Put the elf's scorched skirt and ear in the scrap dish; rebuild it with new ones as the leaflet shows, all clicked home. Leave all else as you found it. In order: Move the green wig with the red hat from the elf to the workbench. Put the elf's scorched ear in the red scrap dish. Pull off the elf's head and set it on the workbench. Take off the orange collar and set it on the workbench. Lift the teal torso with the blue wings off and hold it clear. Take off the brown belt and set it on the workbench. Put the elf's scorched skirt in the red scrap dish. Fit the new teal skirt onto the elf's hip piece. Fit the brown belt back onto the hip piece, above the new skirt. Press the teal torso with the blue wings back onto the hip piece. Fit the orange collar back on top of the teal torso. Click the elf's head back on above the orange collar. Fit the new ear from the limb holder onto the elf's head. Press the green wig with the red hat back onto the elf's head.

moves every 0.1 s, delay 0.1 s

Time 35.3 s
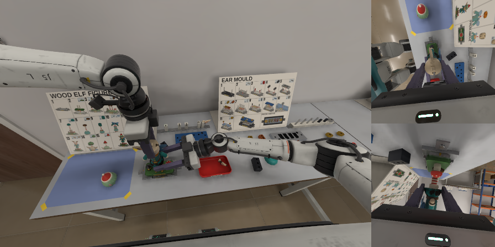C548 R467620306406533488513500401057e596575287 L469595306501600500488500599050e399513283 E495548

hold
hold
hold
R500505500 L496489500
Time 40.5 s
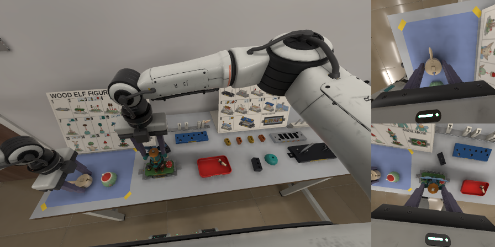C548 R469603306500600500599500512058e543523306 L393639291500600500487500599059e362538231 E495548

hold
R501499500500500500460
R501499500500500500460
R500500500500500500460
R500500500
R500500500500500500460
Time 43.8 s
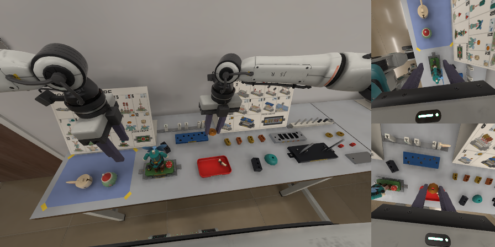C548 R527607332500600499599500513037e594527300 L449590303499600500487500599066e383516270 E495548

R503549502 L542512509
R501549500e494520503 L533524507
R500543499 L519532505
R499534500 L506533502
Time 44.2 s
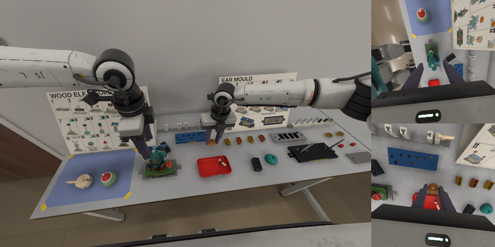C548 R529628332500600499599500512037e593537301 L468595307500600500487500599066e398516283 E495548

R499525500 L499527500e502510504
R500517500500500500510 L499520499
R500508500500500501509 L500510500
R500503500 L500503500500500500500
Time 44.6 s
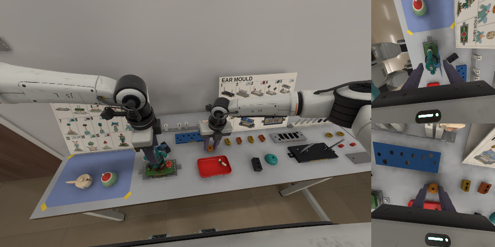C548 R529640332500600499599500512037e591542302 L469607308500600500487500599066e400521285 E495548

hold
hold
hold
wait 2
L499502500500500500460
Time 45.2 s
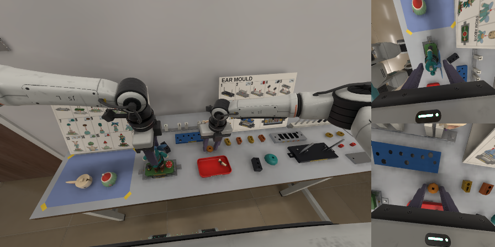C548 R529641332499600500599501512046e591543301 L469608308500600500487500599066e400522286 E495548

L499504500500500500460
L499503500500500500460
L500501500
L500500500500500500460
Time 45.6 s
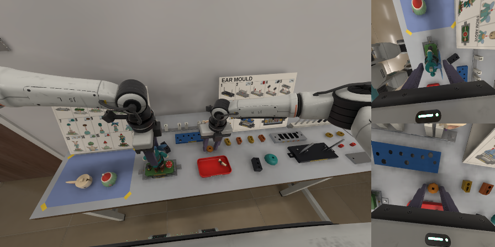C548 R529641332499600499599501512046e591543301 L469609308500600500487500599056e400522286 E495548

L500500500500500500460
L500500500500500500460
L500500500500500500460
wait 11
R500488500 L500491500
R500475500 L500480500
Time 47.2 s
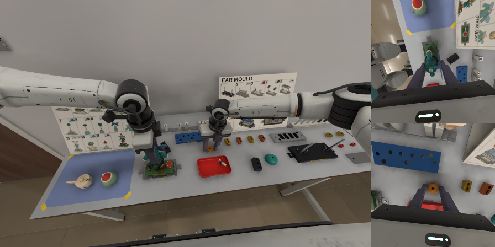C548 R529640332499600499599501512046e591543301 L469609308500600500487500599048e400522286 E495548

R500461501 L500473499
R500454500 L500471499
R499449499 L500471500
R497448498 L499470500
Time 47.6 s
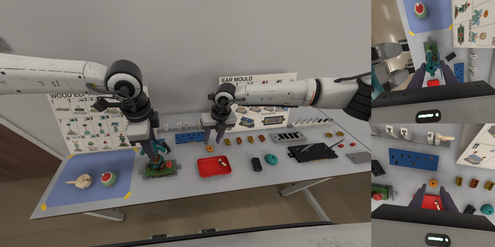C548 R529623333499600500599501512046e594536300 L469597308500600500487500599048e399517284 E495548

R492449496 L490470498
R485452494500500499503 L479473495
R476457490500502499500e483477505 L466484492
R467464486499504500507e476478507 L456495489
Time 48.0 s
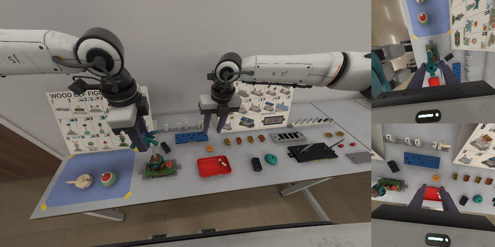C548 R524601331499600500599500512046e594526300 L463585306500600501487500599048e394513279 E495548

R460474483499506500500 L452500488
R456483480500507500511 L452501488e467507464
R454491479500507500500 L452500489
R452496479500506500500 L453499489
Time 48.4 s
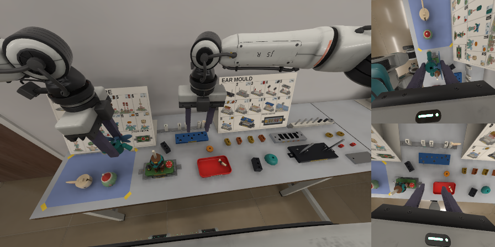C548 R507590323500600500600500503057e582518303 L442585301501600500487500599048e379515264 E495548

R451499479500506500500 L452500489
R452500479500506501500 L453501489
R452500479500506501500 L455503489
R453502480500505500500e455497498 L461506490
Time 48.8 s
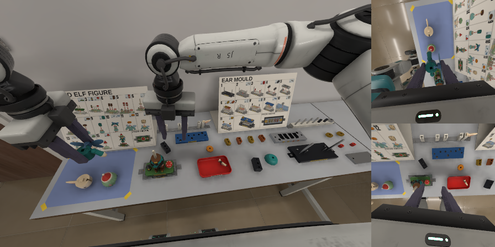C548 R486590313500600500600500493057e563516306 L421585296501600500487500599048e367522247 E495548

R459513482500505500500 L474512494
R468524486500504501500 L488515498
R482533493 L497510500
R495537498
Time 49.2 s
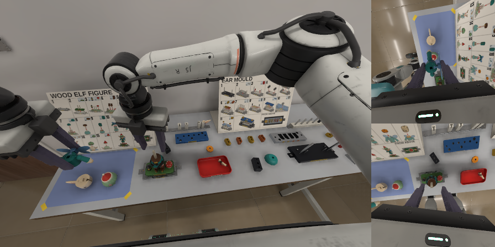C548 R470597306501600500599499487057e545518305 L412590294500600500487500599048e364527236 E495548

R500534500
R500527500
R500520500
R501514500
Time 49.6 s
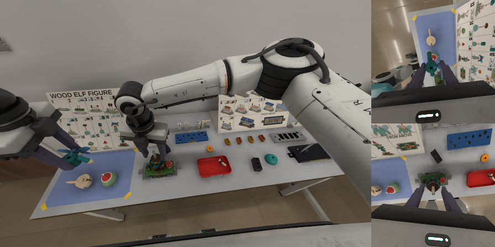C548 R469611306500600500599500487057e542526306 L412590294500600500487500599048e364528236 E495548

R500507500
R500502500
hold
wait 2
R500500500
